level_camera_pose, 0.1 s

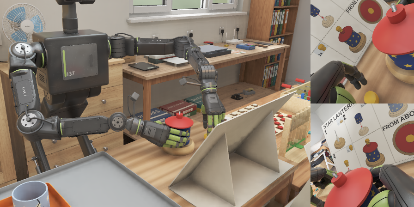R 94 502 1029, 75 33 58, 62 -1 -79, 77, tips 16 2 125, 22 94 125, 4 94 125, -12 93 121, -27 90 109. L 219 520 1092, 1 100 1, -21 0 98, 44, tips 14 -17 124, 24 -76 126, 6 -76 125, -10 -40 66, -21 -39 60. Base. Camera 1373, 1 36 93, 100 -3 0
R524625507575533558562499421077t500500500i500500500m500500500r500500500l500500500 L555630523501600501479500598044t500500500i500500500m500500500r500500500l500500500 B500500500

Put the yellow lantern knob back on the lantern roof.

R523626507574533558561500421062t499530498i499483501m500491500r500495500l499502500 L555634523501600500479500598044m500499500r500500499
